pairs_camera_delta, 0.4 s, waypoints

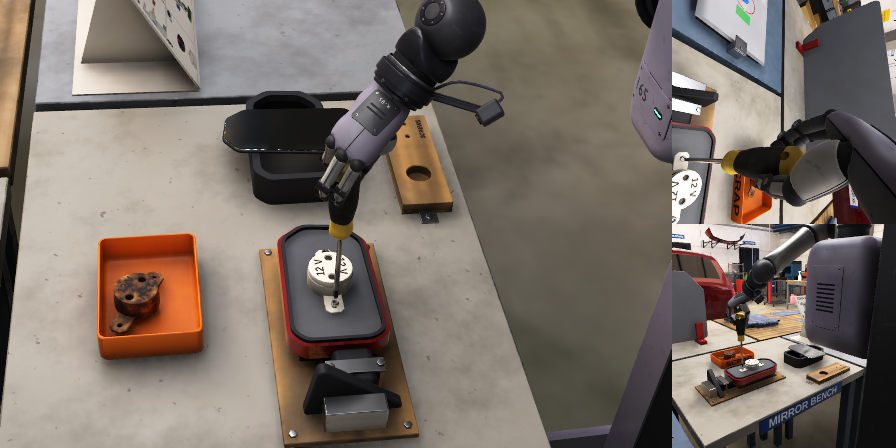R 9 -41 1139, -31 56 77, -60 51 -61, 26, tips 13 18 104, 20 56 105, 6 57 105, -8 36 47. Base. Camera 969, 6 -74 -67

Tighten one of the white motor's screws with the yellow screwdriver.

position x=-2 y=+8 z=+8 rotation rx=-1.5 ry=+13.4 rz=+12.5 grip=-14 thumb thumb_x=+2 thumb_y=+29 thumb_z=-10 index index_x=-2 index_y=-16 index_z=-5 middle middle_x=-1 middle_y=-13 middle_z=-5 ring ring_x=+0 ring_y=+0 ring_z=+0 | base forward=-1 left=+0 turn_left=+0.0
